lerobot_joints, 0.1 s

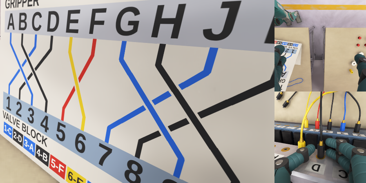R joints 107 82 -100 89 97 -89 -54, 476 -449 174, -5 -25 -97, 16 95 -26, 19, tips 0 -18 145, 12 18 146, -12 18 147. L joints 79 117 -37 108 123 -116 -82, 266 449 370, -1 1 -100, 30 95 1, 126, tips 0 75 145, 12 -74 147, -12 -74 147. Torso joints 480. Base. Head 0 36. Camera 196 0 201, 81 0 -58, 0 -100 0
{"right_j1.pos": 106.5, "right_j2.pos": 81.6, "right_j3.pos": -100.0, "right_j4.pos": 88.9, "right_j5.pos": 96.7, "right_j6.pos": -88.7, "right_j7.pos": -54.3, "right_grip.pos": 15, "right_thumb_x.pos": 0.0, "right_thumb_y.pos": -18.1, "right_thumb_z.pos": 145.0, "right_index_x.pos": 11.5, "right_index_y.pos": 17.9, "right_index_z.pos": 146.2, "right_middle_x.pos": -11.5, "right_middle_y.pos": 17.9, "right_middle_z.pos": 146.6, "left_j1.pos": 79.5, "left_j2.pos": 116.6, "left_j3.pos": -37.2, "left_j4.pos": 107.9, "left_j5.pos": 122.6, "left_j6.pos": -115.6, "left_j7.pos": -82.5, "left_grip.pos": 100, "left_thumb_x.pos": 0.0, "left_thumb_y.pos": 75.1, "left_thumb_z.pos": 145.5, "left_index_x.pos": 11.5, "left_index_y.pos": -74.0, "left_index_z.pos": 146.6, "left_middle_x.pos": -11.5, "left_middle_y.pos": -74.0, "left_middle_z.pos": 146.6, "t1.pos": 479.9, "forward.pos": 0.0, "left.pos": 0.0, "turn_left.pos": 0.0, "pan.pos": 0.0, "tilt.pos": 35.6}

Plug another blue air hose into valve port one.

{"right_j1.pos": 107.2, "right_j2.pos": 82.5, "right_j3.pos": -99.7, "right_j4.pos": 90.3, "right_j5.pos": 96.9, "right_j6.pos": -89.6, "right_j7.pos": -53.7, "right_grip.pos": 16, "right_thumb_x.pos": 0.0, "right_thumb_y.pos": -19.2, "right_thumb_z.pos": 145.3, "right_index_x.pos": 11.5, "right_index_y.pos": 18.5, "right_index_z.pos": 146.2, "right_middle_x.pos": -11.5, "right_middle_y.pos": 18.0, "right_middle_z.pos": 146.5, "left_j1.pos": 79.5, "left_j2.pos": 116.7, "left_j3.pos": -37.2, "left_j4.pos": 107.9, "left_j5.pos": 122.6, "left_j6.pos": -115.6, "left_j7.pos": -82.5, "left_grip.pos": 100, "left_thumb_x.pos": 0.0, "left_thumb_y.pos": 75.1, "left_thumb_z.pos": 145.4, "left_index_x.pos": 11.5, "left_index_y.pos": -74.0, "left_index_z.pos": 146.6, "left_middle_x.pos": -11.5, "left_middle_y.pos": -74.0, "left_middle_z.pos": 146.5, "t1.pos": 479.9, "forward.pos": 0.0, "left.pos": 0.0, "turn_left.pos": 0.0, "pan.pos": 0.0, "tilt.pos": 35.5}
